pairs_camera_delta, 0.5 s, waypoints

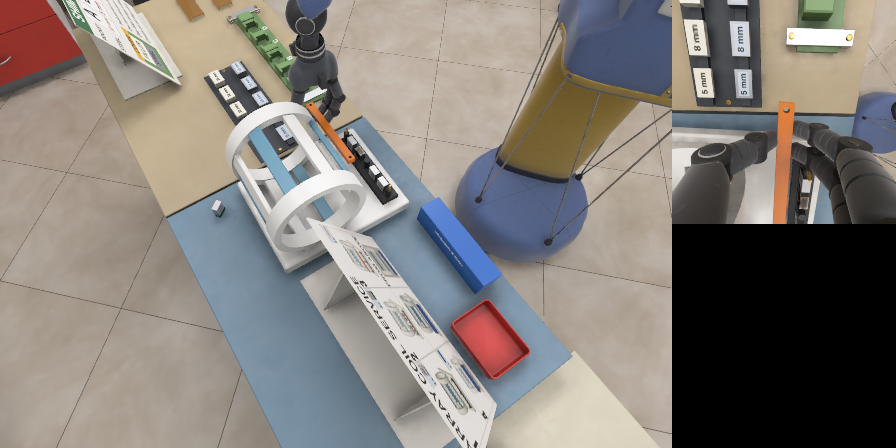R -44 -265 963, 4 46 88, 86 -46 20, 11, tips 0 -17 175, 15 17 178, -15 17 178. Base. Camera 844, -1 -44 -90

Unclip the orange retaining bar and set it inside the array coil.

position x=-7 y=+23 z=+43 rotation rx=+1.6 ry=-0.1 rz=+0.5 grip=-11 thumb thumb_x=+0 thumb_y=+26 thumb_z=-14 index index_x=+0 index_y=-23 index_z=-10 middle middle_x=+0 middle_y=-22 middle_z=-10 | base forward=+0 left=+0 turn_left=+0.0
